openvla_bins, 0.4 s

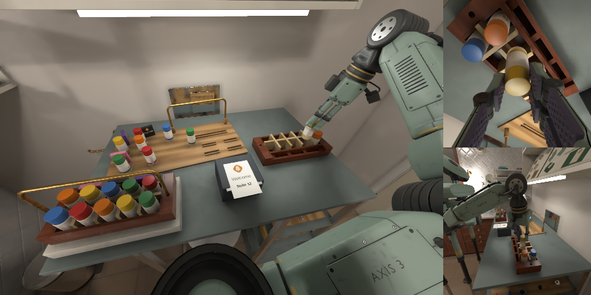R 318 -92 501, -24 63 74, -43 61 -66, 28. Base. Head -8 43. Camera 420, 0 -73 -68

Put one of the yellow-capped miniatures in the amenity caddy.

130 131 131 128 128 128 51 128 128 128 128 128
